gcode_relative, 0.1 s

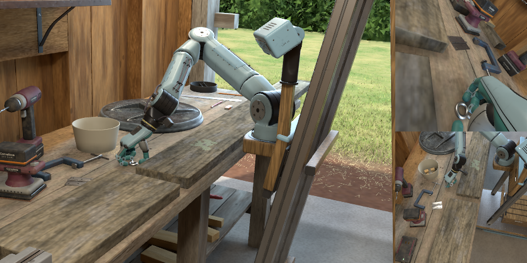R 614 209 -5, 0 1 -100, 63 78 1, 23, tips 17 20 106, 17 73 107, 6 43 74, -10 41 66, -21 39 59. Camera -190 1524 595, 38 -88 -29, -91 -41 5

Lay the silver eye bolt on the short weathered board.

G91 G1 X0.2 Y0.2 Z1.2 A0.0 B0.0 C0.0 S17.2
M100 (thumb) 0.0 1.0 -0.1
M100 (index) 0.0 -1.5 -0.1
